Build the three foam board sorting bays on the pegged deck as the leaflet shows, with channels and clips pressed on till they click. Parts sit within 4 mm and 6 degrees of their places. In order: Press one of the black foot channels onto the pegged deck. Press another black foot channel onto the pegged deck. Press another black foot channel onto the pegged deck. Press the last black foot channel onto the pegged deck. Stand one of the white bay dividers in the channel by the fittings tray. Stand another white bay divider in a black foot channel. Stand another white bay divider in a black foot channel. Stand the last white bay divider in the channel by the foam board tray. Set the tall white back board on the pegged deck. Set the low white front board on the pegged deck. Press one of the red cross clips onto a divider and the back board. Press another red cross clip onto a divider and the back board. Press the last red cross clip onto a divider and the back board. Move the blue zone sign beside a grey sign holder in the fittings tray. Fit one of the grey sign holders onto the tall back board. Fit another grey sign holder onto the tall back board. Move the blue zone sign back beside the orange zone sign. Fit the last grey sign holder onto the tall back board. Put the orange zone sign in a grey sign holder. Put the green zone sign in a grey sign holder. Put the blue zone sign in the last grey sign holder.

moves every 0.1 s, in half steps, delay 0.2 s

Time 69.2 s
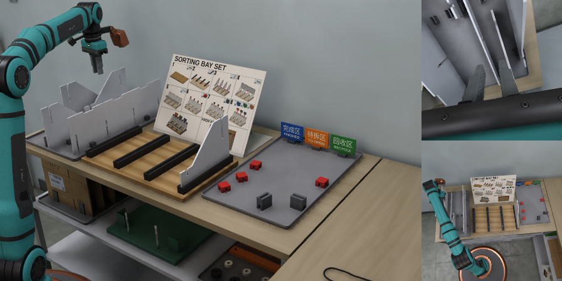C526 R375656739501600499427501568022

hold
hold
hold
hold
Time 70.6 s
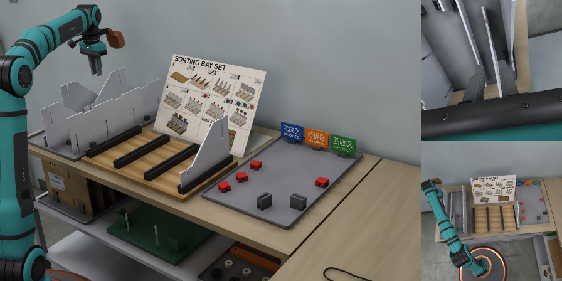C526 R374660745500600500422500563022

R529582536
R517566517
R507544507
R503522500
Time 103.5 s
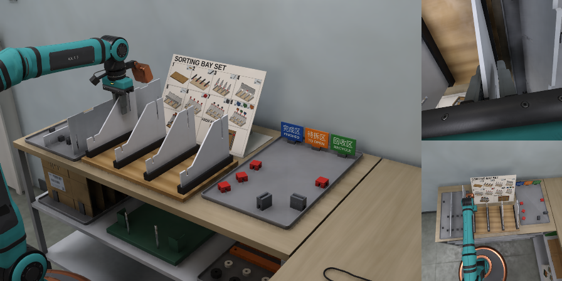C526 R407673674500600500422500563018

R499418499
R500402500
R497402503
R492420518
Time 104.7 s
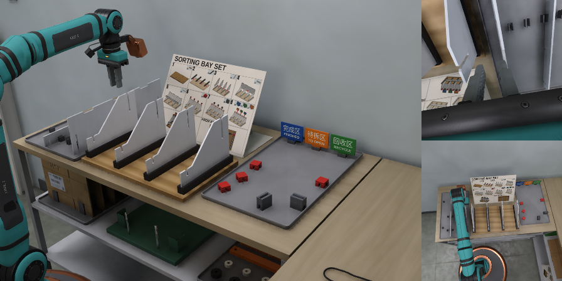C526 R402655693500600499422501562022

R497512503
hold
hold
R499510499
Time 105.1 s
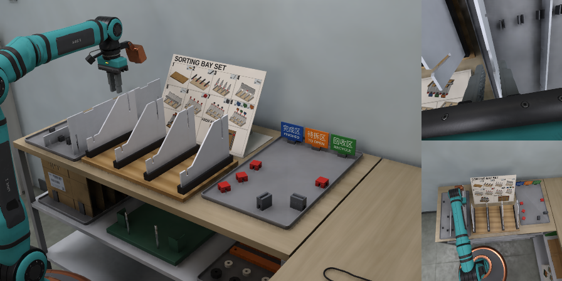C526 R400662698500600499421500562022

R499524499
R499550499
R499568499
R499576499
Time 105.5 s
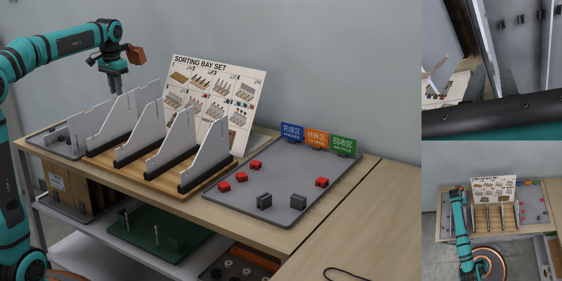C526 R400664698500600500421500562022

R500570497
R500552497
R500534497
R499516499
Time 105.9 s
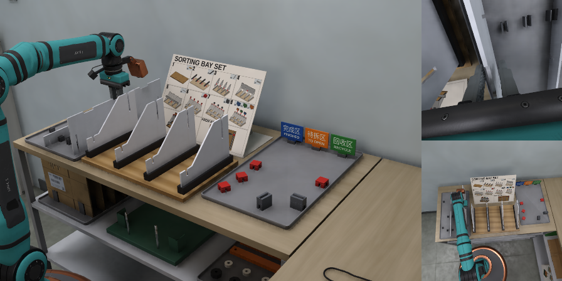C526 R400677698500600500421500562022

hold
hold
R499498499501500501477
hold
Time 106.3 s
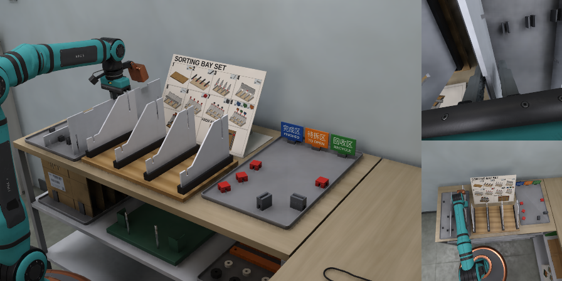C526 R400680698500600500421500562022

hold
hold
R499496499
R499484499
R499468499
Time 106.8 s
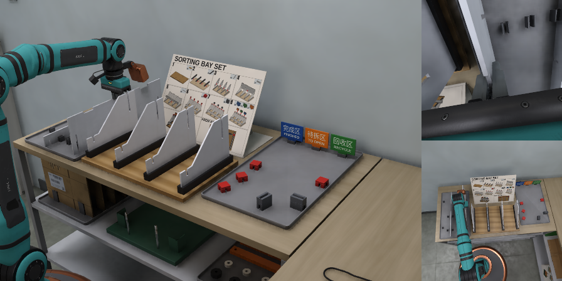C526 R400680698500600500421499562004

R499444499
R499428499
R500430497
R500444497
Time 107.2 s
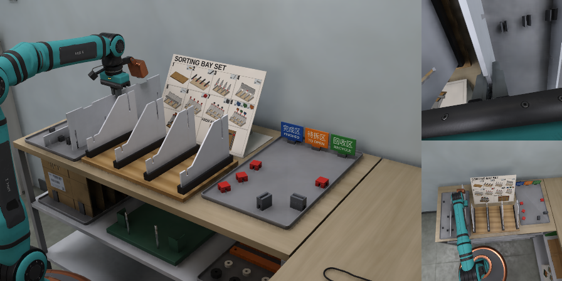C526 R400674698499600500421499562004

R499466499
R499484499
hold
hold
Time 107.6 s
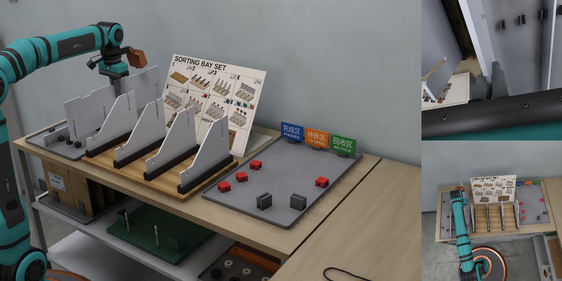C526 R400666698499600500421499562004

hold
R499478499
R499458499
R500424497
R504402493500496500500
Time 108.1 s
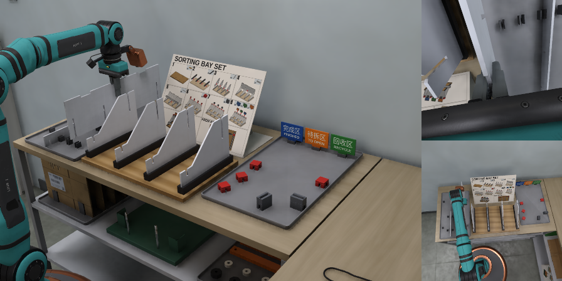C526 R400664698499600500421499562004

R519380479500484500500
R536372463500468500500
R560374441499450499500
R577386427499438499500
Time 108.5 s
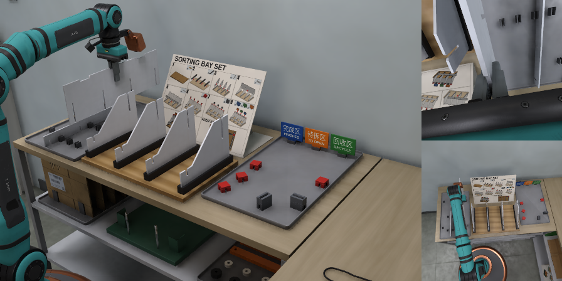C526 R402647697499600500418499557004

R590416415499428499500
R597448408500420500500
R606476399500412500500
R613488393499406499500
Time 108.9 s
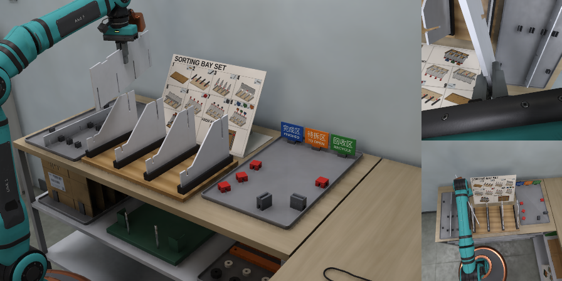C526 R415630685500600500403500523004

R620494386499402499500
R623500383499400499500
R617510391499404499500
R606520402499414499500
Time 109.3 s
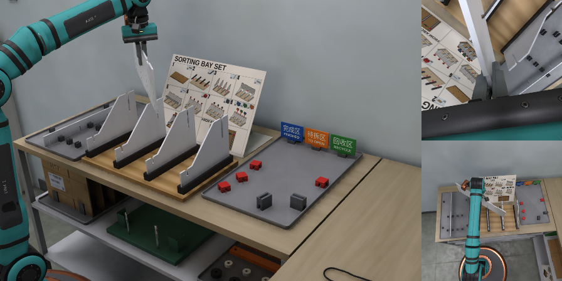C526 R434627666499600501405500467004

R580522424499434499500
R554518446499454499500
R526510470
R510504488499490499500
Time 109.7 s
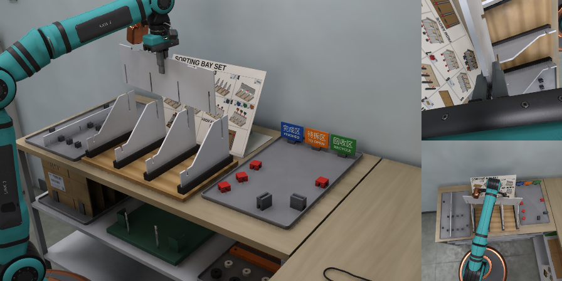C526 R451630651499600501432500427004

R502500496
hold
hold
R499506499
R499516499500498500500
